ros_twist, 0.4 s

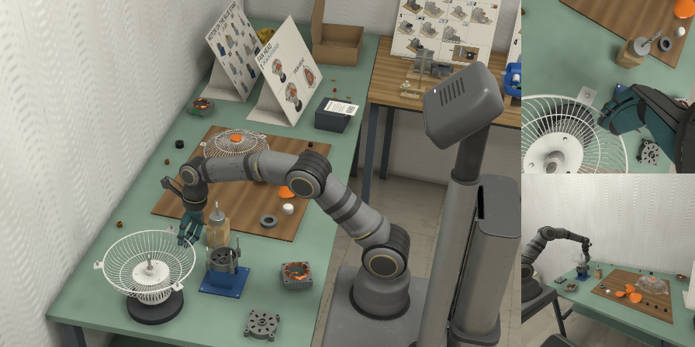R 585 -30 143, 32 62 -72, -31 -65 -69, 2, tips 14 34 103, 18 48 105, 4 49 105. Base. Camera 58 1155 1297, 21 -78 -59, -97 -25 -1

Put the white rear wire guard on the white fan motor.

twist: {linear: {x: 0.000, y: 0.000, z: 0.000}, angular: {x: -0.01, y: 0.03, z: 0.00}}
gripper: {position: 0.007}
thumb: {thumb_x: -0.003, thumb_y: -0.024, thumb_z: 0.006}
index: {index_x: 0.002, index_y: 0.022, index_z: 0.005}
middle: {middle_x: 0.000, middle_y: 0.010, middle_z: 0.003}
cmd_vel: {linear: {x: 0.000, y: 0.000}, angular: {z: 0.000}}
